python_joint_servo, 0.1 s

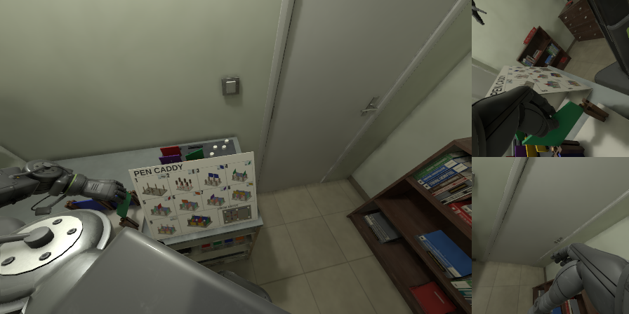R joints -23 134 46 93 111 -69 36, 526 -264 563, 0 0 -100, 100 0 0, 81, tips 13 -10 103, 18 89 104, 3 90 105, -11 90 102, -24 88 86. L joints 70 124 -109 106 -39 53 59, 193 504 162, 16 4 -99, -40 92 -2, 0, tips 13 -34 104, 18 -45 105, 3 -44 105, -11 -41 102, -22 -41 91. Torso joints 930. Base. Head 23 49. Camera 124 32 677, 61 26 -75, 39 -92 0
right.servo_j([-0.401, 2.342, 0.803, 1.628, 1.932, -1.201, 0.620])
right.gripper.move(0.081)
right.move_thumb(0.013, -0.010, 0.103)
right.move_index(0.018, 0.089, 0.104)
right.move_middle(0.003, 0.090, 0.105)
right.move_ring(-0.011, 0.090, 0.102)
right.move_little(-0.024, 0.088, 0.086)
left.servo_j([1.228, 2.161, -1.902, 1.847, -0.674, 0.933, 1.031])
left.gripper.move(0.000)
left.move_thumb(0.013, -0.034, 0.104)
left.move_index(0.018, -0.045, 0.105)
left.move_middle(0.003, -0.044, 0.105)
left.move_ring(-0.011, -0.041, 0.102)
left.move_little(-0.022, -0.041, 0.091)
torso.move(0.930)
base.move(0.000, 0.000, 0.000)
head.move(0.400, 0.850)

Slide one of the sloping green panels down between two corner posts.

left.servo_j([1.232, 2.154, -1.912, 1.840, -0.672, 0.929, 1.025])
left.move_thumb(0.011, -0.061, 0.089)
left.move_index(0.016, -0.028, 0.097)
left.move_middle(0.004, -0.038, 0.103)
left.move_ring(-0.010, -0.036, 0.099)
